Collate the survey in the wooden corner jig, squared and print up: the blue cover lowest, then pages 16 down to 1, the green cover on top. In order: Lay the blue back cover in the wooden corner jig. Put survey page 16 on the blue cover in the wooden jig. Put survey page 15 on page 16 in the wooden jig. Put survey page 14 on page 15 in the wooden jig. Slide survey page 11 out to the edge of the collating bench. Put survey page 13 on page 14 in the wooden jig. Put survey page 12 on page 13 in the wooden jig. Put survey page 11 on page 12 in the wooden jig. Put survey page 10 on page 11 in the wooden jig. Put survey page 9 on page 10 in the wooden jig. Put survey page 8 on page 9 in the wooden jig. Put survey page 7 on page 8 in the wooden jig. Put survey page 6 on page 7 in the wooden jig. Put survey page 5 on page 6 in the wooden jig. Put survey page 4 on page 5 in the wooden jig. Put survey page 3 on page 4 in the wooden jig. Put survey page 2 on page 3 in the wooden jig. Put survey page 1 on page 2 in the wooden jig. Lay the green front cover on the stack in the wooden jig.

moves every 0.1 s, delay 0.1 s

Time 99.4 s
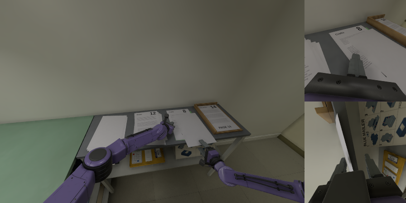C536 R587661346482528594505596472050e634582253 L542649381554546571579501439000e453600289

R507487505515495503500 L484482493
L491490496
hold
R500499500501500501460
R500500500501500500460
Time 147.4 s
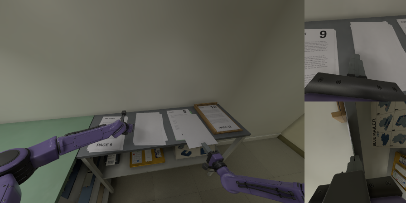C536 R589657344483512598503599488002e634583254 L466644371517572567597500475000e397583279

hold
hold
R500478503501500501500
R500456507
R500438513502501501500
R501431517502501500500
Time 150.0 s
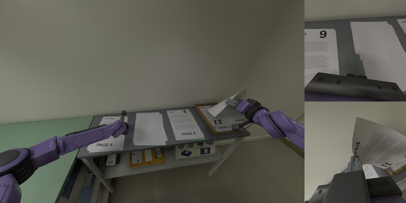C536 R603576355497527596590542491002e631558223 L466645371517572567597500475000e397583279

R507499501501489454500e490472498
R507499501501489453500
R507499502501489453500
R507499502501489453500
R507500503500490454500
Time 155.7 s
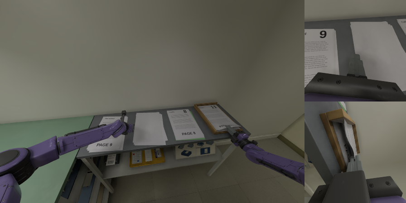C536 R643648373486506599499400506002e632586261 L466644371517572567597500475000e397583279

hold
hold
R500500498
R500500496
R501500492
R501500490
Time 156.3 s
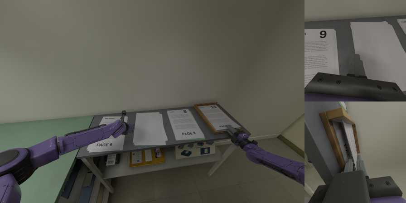C536 R644648373486506599499400506013e632586261 L466644371517572567597500475000e397583279

R501500489
R501500489
R502500487
R503500481
R503500479
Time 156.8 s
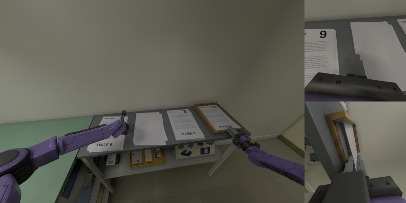C536 R644648369486507599499400506013e633585258 L466644371517572567597500475000e397583279

R502499483
R501499491500500500500
hold
hold
hold
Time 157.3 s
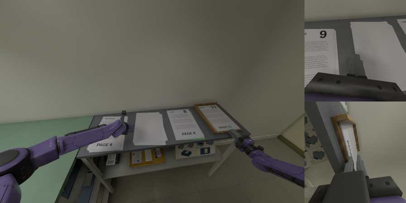C536 R645648363486507599499400507013e634583255 L466644371517572567597500475000e397583279

hold
R490496485497501508500 L507501488
R478492471493501516504 L513502477501501500500
R463489465488502527500 L519504468
R452486467485503534507 L521504464
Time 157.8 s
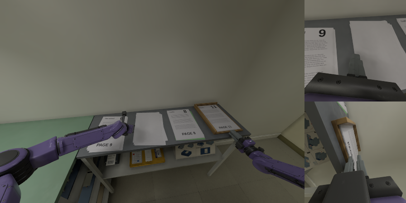C536 R643648360487509599505401509016e634581251 L468645368518572567597500475000e396583278

R444485472483505539500 L522506463501501500500
R440486477482506542506 L522509464
R438488480483507543500 L522512464
R437491481484509543506e498486482 L521513465500501500500
R437497481486510543500 L518511470
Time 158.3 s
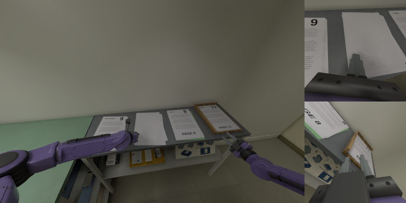C536 R623643349486522596553419526029e635571237 L476647355518571568596500474000e396584278

R436502482488512543506 L514509478501501499500
R437507484491513544500 L508506487
R437512486493514544507
R438517487496515543500 L501501498500500500500
R439521488498516543506
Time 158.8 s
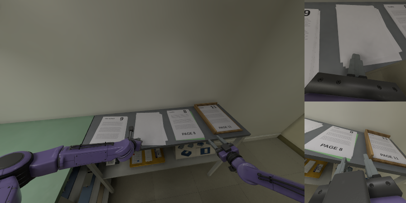C536 R599643343486528595592467523048e635571236 L481651346519570569596500473000e396586278

R439524488499516543500
R439525489499515544506 L500500500
R438524489498514544500
R438523489497513544506e482540554
R438520489495513544500e478540550
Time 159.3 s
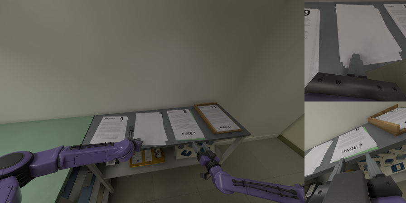C536 R575652339491523597597525503060e634583254 L481651346519570568596500473000e396586278

R437518489492512544506e475539544
R437515489490512543500
R437513489487511543507
R438511490485511542500
R437509492484512542506
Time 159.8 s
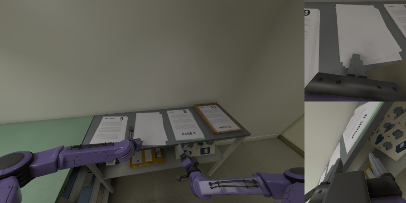C536 R551659335492528596565574484079e625598272 L481651346519570568596500473000e396586278

R436508497483512540500e465529530
R436508505484512537506
R442509521487510529500
R451508535491507520500
R465506539494504511500
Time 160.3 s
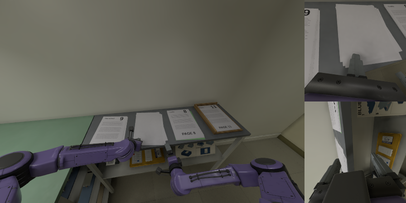C536 R527662335489542590517590460091e611608284 L481650346519570568596500473000e396586279

R477504533
R488502522
hold
hold
R499500501
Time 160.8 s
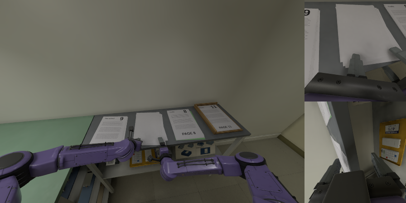C536 R517664347488546588506589455091e602610291 L481650346519570568596500473000e396586278

hold
hold
R500504500e500504497 L500505500
R500508500 L500511499
R500510500 L501516499
R500510500 L500518500
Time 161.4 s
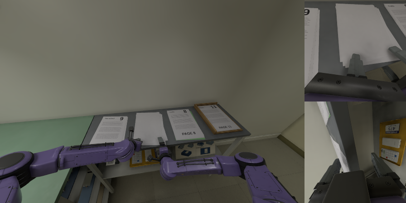C536 R517665347488546588506589455091e602611290 L481652346519570568596500473000e397587279

L500513500
R503503500 L500508500
R514503502
R527502505
R540502508
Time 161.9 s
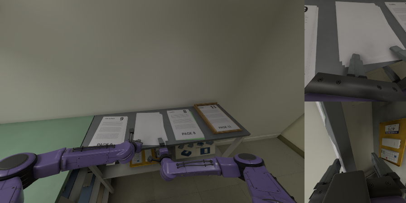C536 R518667348488545588506589455092e602612291 L481655347520569569596500473000e397589279

R544502509
R534502507
R519502504 L500507500
R507498502 L500499500
R500495502e502500498 L499491502
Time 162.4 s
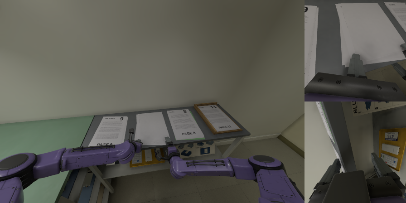C536 R530667350487545588506589455091e611606286 L481655347519569570596500473000e397589279

R488494501 L495488517
R475495499 L491487534499500500500
R464497497 L488491547499499500500
R458499498 L486496554
R457501498e466516516 L486500557499499500500e516502511
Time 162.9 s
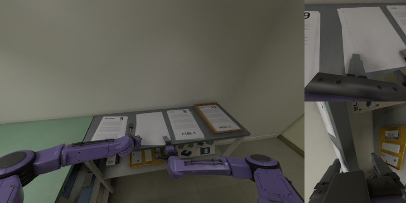C536 R525665349488546588506589455091e608608288 L479651354519570568596500473000e398586280

R457501497e465516515 L486501556e518504511
R457500496e464516513 L488501547e517504510
R459499497 L491502535500499500500e514504508
R469501497 L494503521
R482503498 L496507511
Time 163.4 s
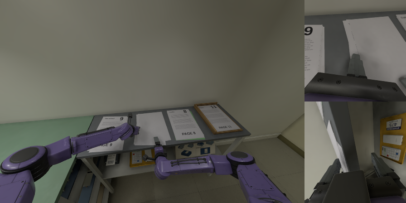C536 R508666348488546588506589455091e594614293 L475652374518571568597500474000e404587284

R493506499 L499511504500500500500
R498507499 L500514501
R500505500 L500512500
R501503499 L500508500
R505503493
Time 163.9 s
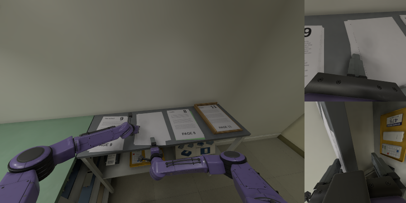C536 R504667348488545588506589455092e590616295 L474654377518571568597500474000e406589285

R509502487
R515503479
R519503474
R520504471
R520504471
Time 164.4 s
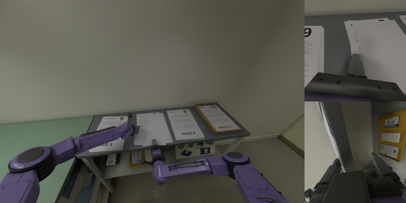C536 R507667343487545588506589455092e594615294 L474654377518571569597500474000e406589285

R517504476e515501489
R513503483
R508503491
R504501497500500500500 L499506500
R505494503506499501500 L499499500
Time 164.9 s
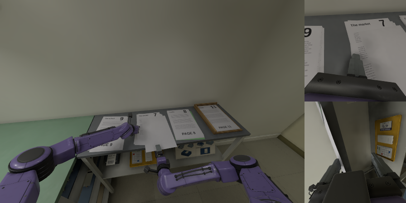C536 R513667335487545588506589455092e599615290 L474655377518570569597500474000e406589285

R508484507512498502494 L498490500
R510477508517496503500 L493482497
R512473508520495503460 L487475494
R512475507521495504460 L481474491
R511480506520496504460 L479476490
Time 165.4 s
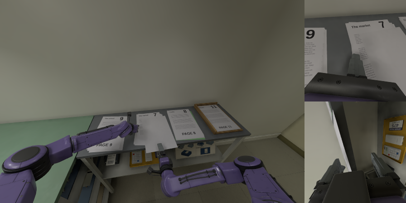C536 R516662336484531594505595469091e603613288 L472650376518571568597500475000e404586283

R508488505515497503471 L484483493
hold
hold
R502499501502500500460
R501500500501500500460
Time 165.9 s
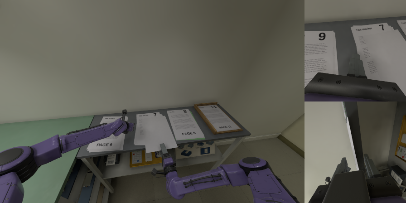C536 R519657338479513597503599487050e606613286 L467644373518571568597500474000e398582280

R500500500500500500480
hold
R500500500
hold
hold
R500477503501500500500e506493499
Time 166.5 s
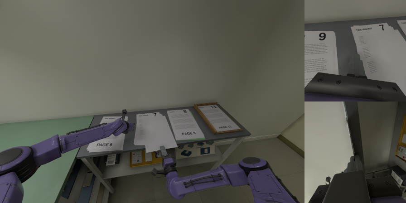C536 R519657338479513597503599488002e606612286 L467644373518571568597500475000e398582280

R500455507502502500500e510487500
R500437514502504501500e510481504
R501431520501507500500e505480509 L500500500
R502430525501509500500e500480513
R503430528500511500500e495480516
